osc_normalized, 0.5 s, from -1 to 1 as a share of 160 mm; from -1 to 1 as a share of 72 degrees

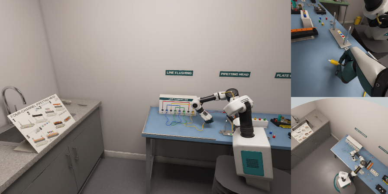R 323 -432 44, -15 -41 -90, -90 43 -4, 0, tips 18 36 106, 19 54 108, 6 44 66, -10 42 59, -22 41 54. Base. Camera 256 927 746, 45 -82 -34, -88 -48 0

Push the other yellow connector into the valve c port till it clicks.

[0.467, -0.254, 0.298, -0.038, -0.125, 0.237, 1.00, -0.002, 0.007, -0.003, 0.000, 0.000, 0.000, 0.000, 0.000, 0.000, 0.000, 0.000, 0.000, 0.000, 0.000, 0.000, 0.000, 0.000, 0.000]
